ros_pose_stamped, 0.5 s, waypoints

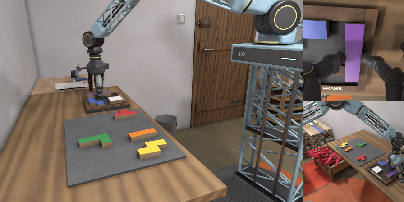R 703 -533 44, -1 -3 -100, -11 -99 3, 26, tips 0 -26 175, 30 95 176, 0 23 177, -30 95 176. Camera 989 606 357, -45 -84 -31, -88 48 -2
pose: {position: {x: 0.7028, y: -0.5333, z: 0.0441}, orientation: {x: 0.998, y: -0.057, z: -0.006, w: 0.014}}
gripper: {position: 0.0256}
thumb: {thumb_x: 0.0000, thumb_y: -0.0262, thumb_z: 0.1753}
index: {index_x: 0.0303, index_y: 0.0951, index_z: 0.1761}
middle: {middle_x: 0.0000, middle_y: 0.0227, middle_z: 0.1773}
ring: {ring_x: -0.0303, ring_y: 0.0953, ring_z: 0.1764}

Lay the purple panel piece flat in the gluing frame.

pose: {position: {x: 0.7047, y: -0.5345, z: 0.0426}, orientation: {x: 0.998, y: -0.057, z: -0.007, w: 0.018}}
gripper: {position: 0.0108}
thumb: {thumb_x: 0.0000, thumb_y: -0.0161, thumb_z: 0.1723}
index: {index_x: 0.0303, index_y: 0.0952, index_z: 0.1760}
middle: {middle_x: 0.0000, middle_y: 0.0094, middle_z: 0.1732}
ring: {ring_x: -0.0303, ring_y: 0.0950, ring_z: 0.1765}
